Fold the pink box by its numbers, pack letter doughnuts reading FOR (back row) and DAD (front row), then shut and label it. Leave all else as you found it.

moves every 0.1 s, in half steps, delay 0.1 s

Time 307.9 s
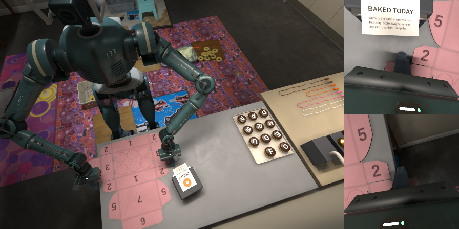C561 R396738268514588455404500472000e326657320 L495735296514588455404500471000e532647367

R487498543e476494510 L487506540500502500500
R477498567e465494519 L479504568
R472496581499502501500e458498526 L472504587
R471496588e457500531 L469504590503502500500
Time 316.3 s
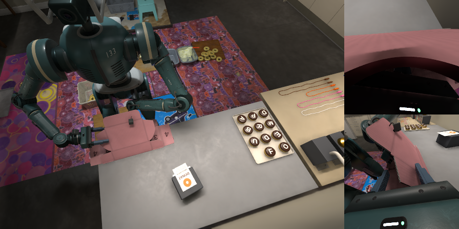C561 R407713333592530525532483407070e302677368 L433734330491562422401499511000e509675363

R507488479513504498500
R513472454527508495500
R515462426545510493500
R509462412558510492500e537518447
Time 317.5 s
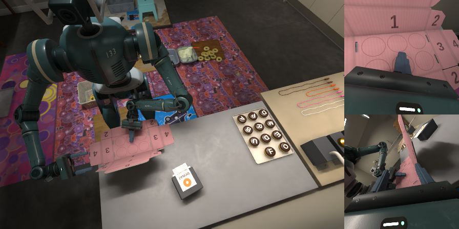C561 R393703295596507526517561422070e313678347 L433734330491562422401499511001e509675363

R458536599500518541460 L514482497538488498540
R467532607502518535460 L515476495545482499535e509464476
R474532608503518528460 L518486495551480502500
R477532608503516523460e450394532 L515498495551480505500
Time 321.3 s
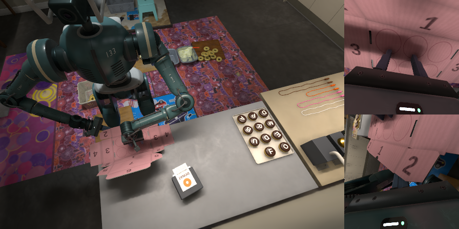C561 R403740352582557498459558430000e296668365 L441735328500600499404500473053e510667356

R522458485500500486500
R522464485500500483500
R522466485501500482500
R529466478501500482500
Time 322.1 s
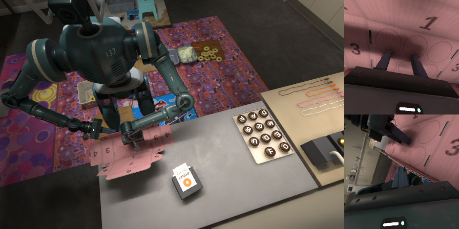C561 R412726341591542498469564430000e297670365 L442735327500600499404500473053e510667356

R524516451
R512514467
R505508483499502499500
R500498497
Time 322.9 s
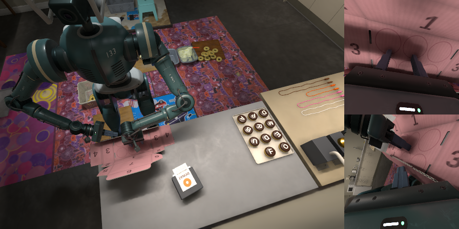C561 R414726340591541497469564430000e300673363 L442735327500600499404500473053e510667356

R429506545532500522500
R431514528549502530500
R442522514562506534500
R460534504567510531500
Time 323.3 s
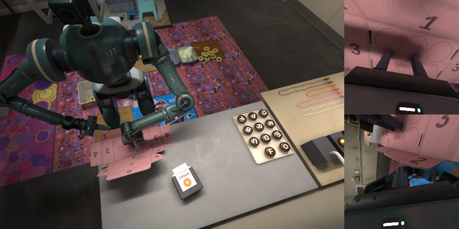C561 R400728349584554508458574448000e292659362 L442735327500600499404500473053e510667356

R479542496567512528500
R490540496560512524500
R494532494547510520500
R496520496529506511500
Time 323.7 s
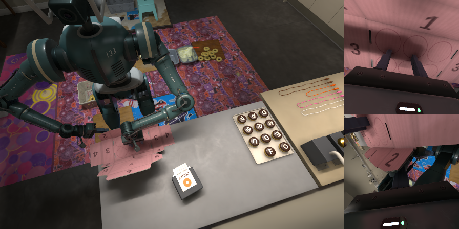C561 R396736349574561528440579488000e295661356 L442735327500600499404500473053e510667356

R498508496513502504500
R500502497
hold
hold
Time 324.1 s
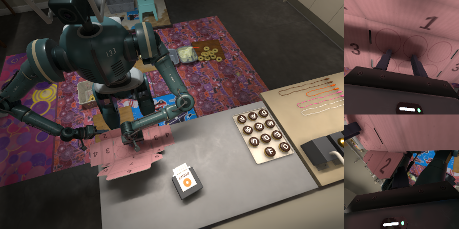C561 R395738349573561533437578496000e297663355 L442735327500600499404500473053e510667356

hold
R495494485
R491486469
R490478452497500500500
R494474442494500503500
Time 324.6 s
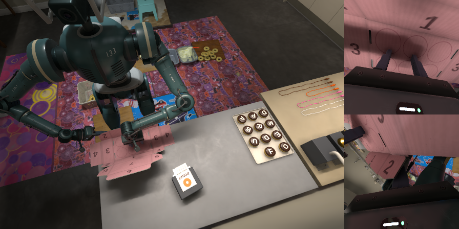C561 R394736345572561533437578496000e297662354 L442735327500600499404500473053e510667356

R507472438487498507500
R524474440480498512500
R544478454478498509500
R557482466479500505500
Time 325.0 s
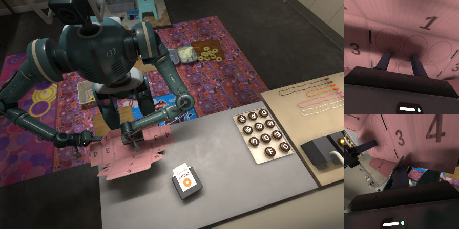C561 R397730333568568526433573487000e298661350 L442735327500600499404500473053e510667356

R565490487486500500500
R567498508493500499500
R560506530e531530482
R549512541e525528491
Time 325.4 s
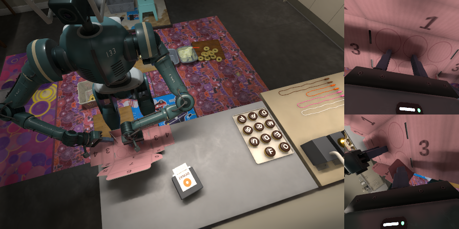C561 R410728332568571520432571480000e304666345 L442735327500600499404500473053e510667356

R532516542
R518514536500500500500
R508510521
hold
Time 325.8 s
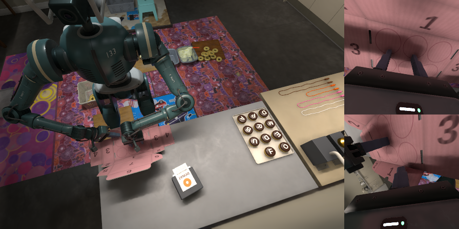C561 R416730340568571520432571480000e308671345 L442735327500600499404500473053e510667356

hold
hold
hold
R498502496
R491494478
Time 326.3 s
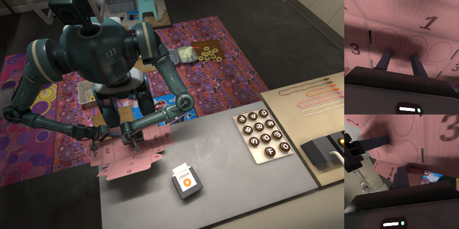C561 R417731340568571520432571480000e308671345 L442735327500600499404500473053e510667356

R478486454
R452484435
R429486424
R418488418501500499500
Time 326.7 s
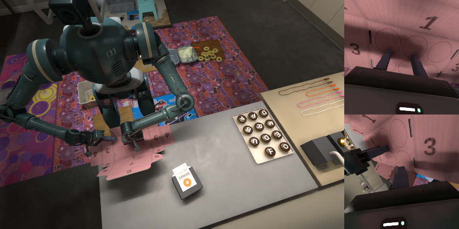C561 R409728330568571520432571480000e305667344 L442735327500600499404500473053e510667356

R419490417500500497500
R429494410500500497500
R444498402
R475504393
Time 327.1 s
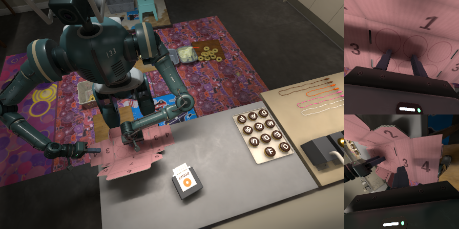C561 R393726312569570520433572480000e300660345 L442735327500600499404500473053e510667356

R505510388
R523514386e571528440
R529516395499500504500
R544522442497502506500
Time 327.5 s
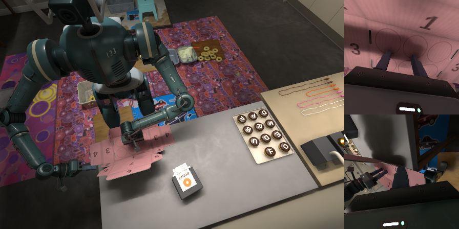C561 R394728289569570521433572480000e310665336 L442735327500600499404500473053e510667356

R558528497499502507500
R562530531499502507500
R553522540
R524500550500502497500
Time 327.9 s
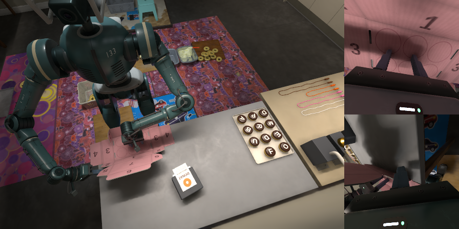C561 R405733289566573519430568480000e320669330 L442735327500600499404500473053e510667356

R496478560503506491500
R499474571504514490500
R518474565503522491500
R545478554501528493500e475490518
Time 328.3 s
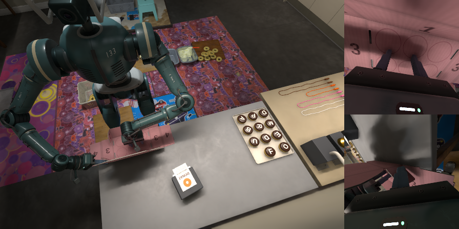C561 R407728301571569515432572486000e313668336 L442735327500600499404500473053e510667356

R560488538501530496500
R570504517501530499500
R572516500501526499500
R559522487501518499500
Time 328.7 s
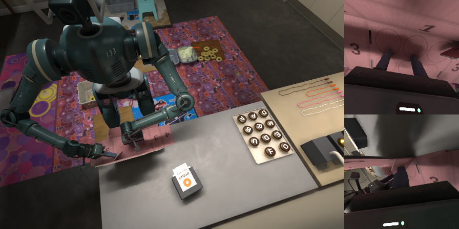C561 R420727308574567499433574500000e311668338 L442735327500600499404500473053e510667356

R539524482
R519518485
R503506494
R480490509500498500500
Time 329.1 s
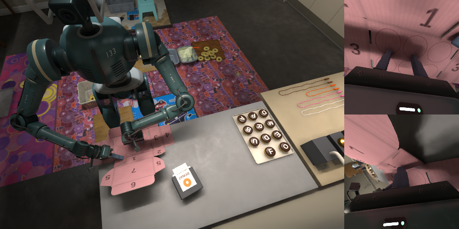C561 R427730305574567495433575504000e319674336 L442735327500600499404500473053e510667356

R458478518500494500500
R447478515501486501500
R444482510499482501500
R431488511487490499500 L500524506
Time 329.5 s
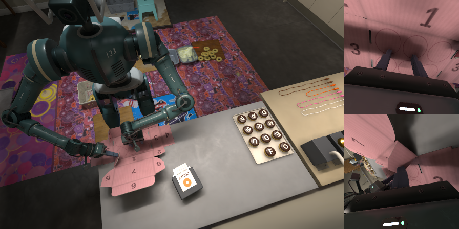C561 R418726308574567500433574499000e312669338 L442735327500600499404500473053e510667356

R414496520476502496500 L500518508
R407498525467508496500 L497516514
R413498527467508496500 L496514521
R434502528472506498500 L493514524
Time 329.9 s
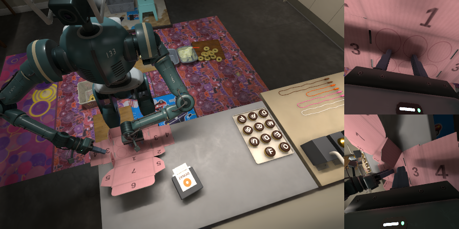C561 R400725313575565487434574486000e298659347 L441735328500600499404499473054e510667356

R457506525477506501500 L496514521
R468508522480506503500 L498514520
R468508522482504502500 L499514518
R472510523482504502500 L498516517
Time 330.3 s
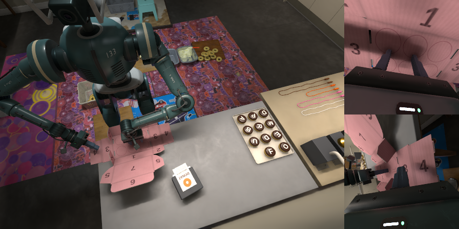C561 R391725318574562473433570477000e291653357 L441735330500600499404500473054e510668357

R477512525482504502500 L499518513
R481514526482506502500 L502520510
R481514526480506503500 L500524508
R479514525482506505500 L502526507
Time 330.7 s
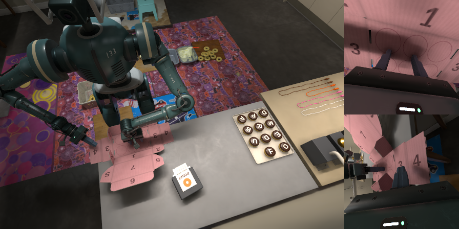C561 R386727324572558463431566470000e288655371 L440735331500600499404499473054e510668357

R477514527479506505500 L502528507
R468520539470508505500
R457524550463512506500
R456524552466512506500
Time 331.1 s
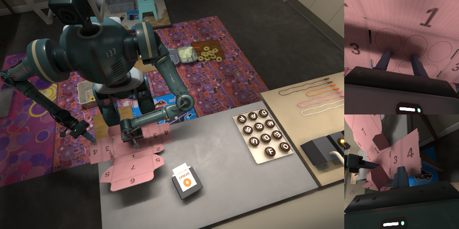C561 R379731331568552449427557462000e290661393 L440735331500600499404500473054e510668357

R466520542472510506500
R481512523485506505500
hold
hold
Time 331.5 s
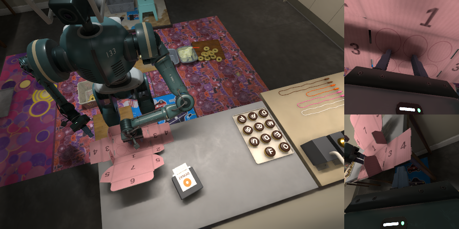C561 R373734339562545436423547457000e300663419 L440735331500600499404500473054e510668357

hold
hold
R500518494 L502526507
R498536490 L502524507
R498544487
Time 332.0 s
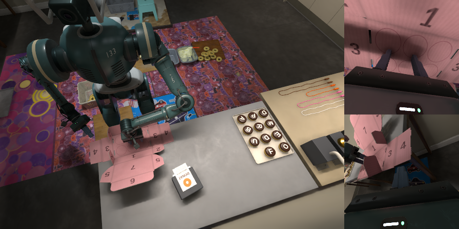C561 R373735339563546437423547458000e301663418 L440735331500600499404500473054e510668357

R501540487
R509526481500500500500
R518510473
R523502467
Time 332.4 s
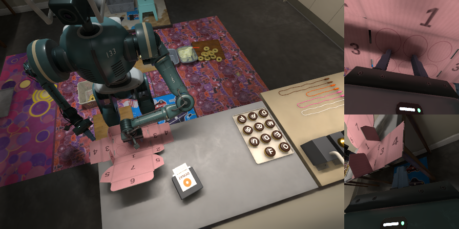C561 R374743336563545436423547457000e303670415 L440735331500600499404500473054e510668357

R522494468
R517470480
R511444491503500500500
R513434498511500494500
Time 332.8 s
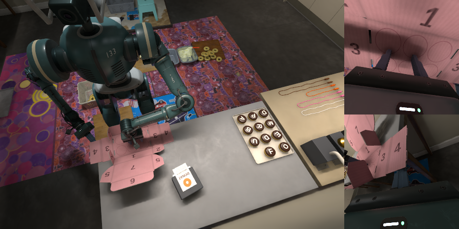C561 R378740330563545436423547458000e303672411 L440735331500600499404500473054e510668357

R521434498522500488500
R532438498532496484500
R544444500539492482500
R552452503541486484500
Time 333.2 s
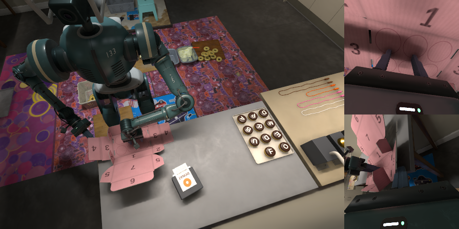C561 R382727330566549444427558465000e294664403 L440735331500600499404500473054e510668357

R558460503542484488500
R555472500542484491500e490472369 L502524510
R550478500539486493500e503484392
R542472499538484495500e508484411
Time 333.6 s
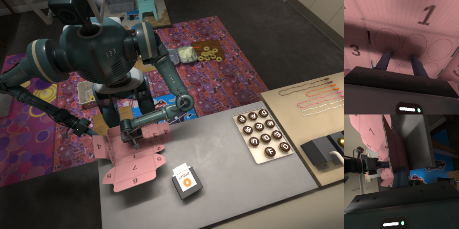C561 R393719331575557467435573478000e289658377 L440735330500600499404499472054e510668357

R528448497538482498500e504466421
R489512500490506502500e496504524 L500500497500500500500
Re497524558
R487534510479510499500
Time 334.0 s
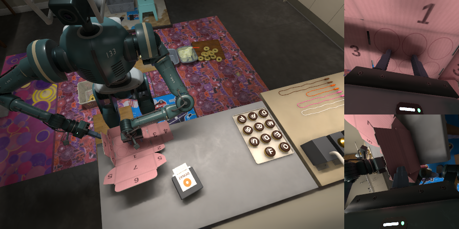C561 R398714329577561483437576487000e289655365 L440735331500600500404500472054e510668357

hold
hold
R503488494508494500500 L500506500
R505472491516488501500 L501510501
